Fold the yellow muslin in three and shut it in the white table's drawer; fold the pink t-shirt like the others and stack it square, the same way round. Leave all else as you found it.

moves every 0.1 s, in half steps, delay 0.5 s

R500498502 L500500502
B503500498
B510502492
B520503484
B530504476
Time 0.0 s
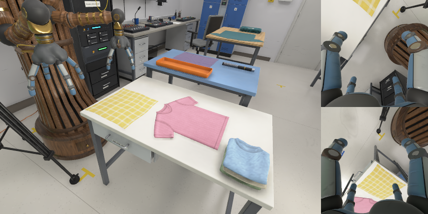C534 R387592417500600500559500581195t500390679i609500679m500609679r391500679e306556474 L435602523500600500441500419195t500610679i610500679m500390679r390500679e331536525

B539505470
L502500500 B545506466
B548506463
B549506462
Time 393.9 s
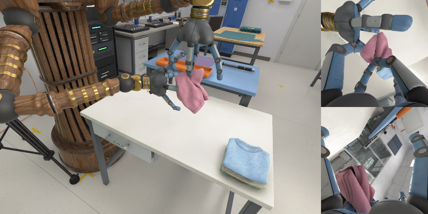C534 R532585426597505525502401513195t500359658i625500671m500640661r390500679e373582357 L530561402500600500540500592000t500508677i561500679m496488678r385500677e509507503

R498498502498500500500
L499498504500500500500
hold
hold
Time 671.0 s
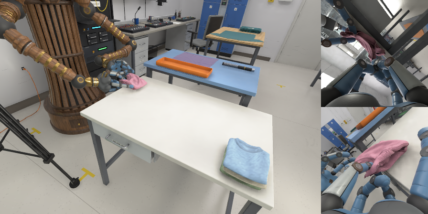C534 R440630505578524558493595469001t500486681i639500661m500506675r526500613e305545468 L443627535586514451488599507031t500501674i478500638m500451679r448500679e430607661

L496498503
hold
hold
Lt500509505i498500493
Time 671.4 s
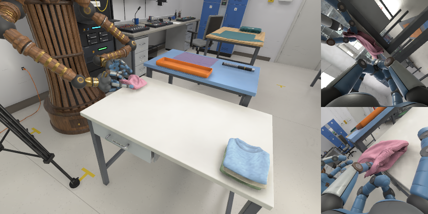C534 R440630505578524558493595469001t500486681i639500661m500506675r526500613e305545468 L439627537586514451488599507031t500501674i478500638m500451679r448500679e429608661

Lt500509501i495500489
Lt500509501i495500489
Lt500509500i497500491
Lt500509500i499500493
Lt500509499i500500494
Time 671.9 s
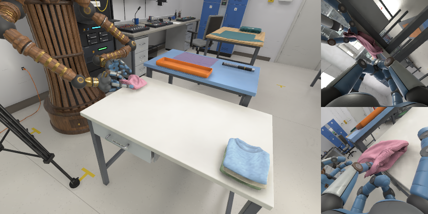C534 R440630505578524558493595469001t500486681i639500661m500506675r526500613e305545468 L438627538586514451488599507031t500501674i478500638m500451679r448500679e429609662

Lt500509499i500500495
Lt500511500i500500495
Lt500514502i501500495
Lt500516503i501500495
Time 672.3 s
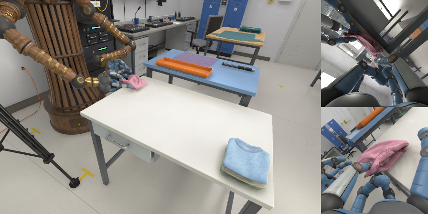C534 R440630505578524558493595469001t500486681i639500661m500506675r526500613e305545468 L438627538586514451488599507042t500513676i473500625m500451679r448500679e429609662

Lt500517503
Lt500517502
Lt500517501
L502500498t500517500e505498493
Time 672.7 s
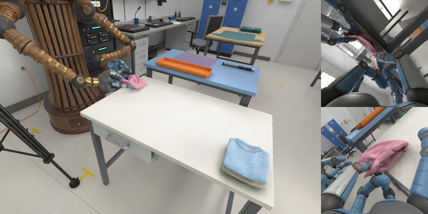C534 R440630505578524558493595469001t500486681i639500661m500506675r526500613e305545468 L438627538586514451488599507055t500525675i473500618m500451679r448500679e429609662

L505502495t500515500e505498493
L509506493e501500494
L513510490e501500494
L515508490e501498494
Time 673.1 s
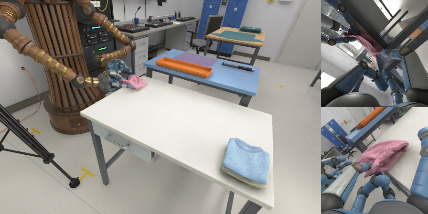C534 R440630505578524558493595469001t500486681i639500661m500506675r526500613e305545468 L438627538586514451488599507076t500546679i474500614m500451679r448500679e429609662

L517504490e503496495
L517502490
L516500488
L518498487
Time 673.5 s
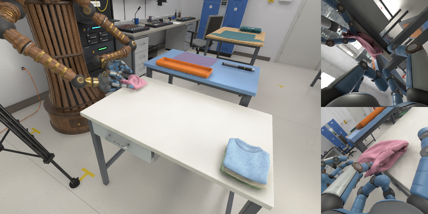C534 R440630505578524558493595469001t500486681i639500661m500506675r526500613e305545468 L439628537586514451488599507095t500566679i474500613m500451679r448500679e430608661

L519498489
L519496489
L518496487
L518498487
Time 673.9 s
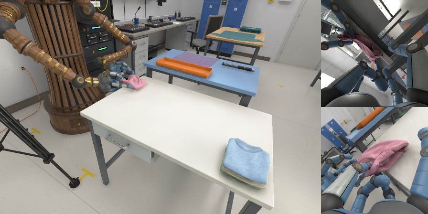C534 R440630505578524558493595469001t500486681i639500661m500506675r526500613e305545468 L444630534586514451488599507096t500567679i474500613m500451679r448500679e430608660

L517498490
L513498492
L507498495e507494493
L504498497
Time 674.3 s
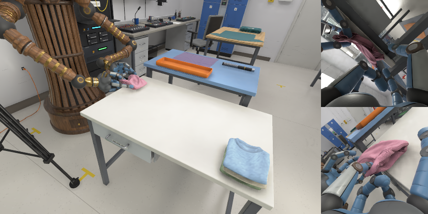C534 R440630505578524558493595469001t500486681i639500661m500506675r526500613e305545468 L448630531586514451488599507096t500567679i474500613m500451679r448500679e431607659

hold
hold
hold
Lt500485501
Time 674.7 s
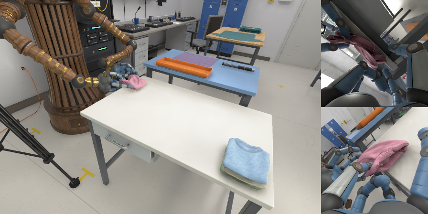C534 R441630505578524558493595469001t500486681i639500661m500506675r526500613e305545468 L453630529586514451488599507096t500567679i474500613m500451679r448500679e432607658

Lt500492504
Lt500490504
Lt500490503
Lt500490503
Lt500490502
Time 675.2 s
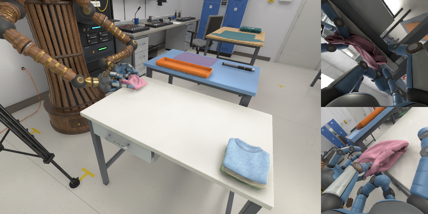C534 R440630505578524558493595469001t500486681i639500661m500506675r526500613e305545468 L453630529586514451488599507096t500567679i474500613m500451679r448500679e433606658

Lt500488501
Lt500485499
Lt500483497
Lt500482495
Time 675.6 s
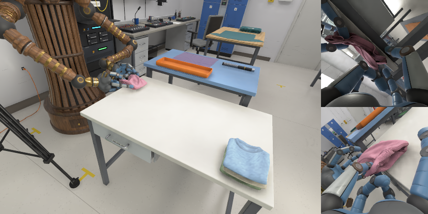C534 R440630505578524558493595469001t500486681i639500661m500506675r526500613e305545468 L453630529586514451488599507082t500553684i474500613m500451679r448500679e433606658

Lt500482495
Lt500483494
Lt500488497m500508501
Lt500487494m500506501
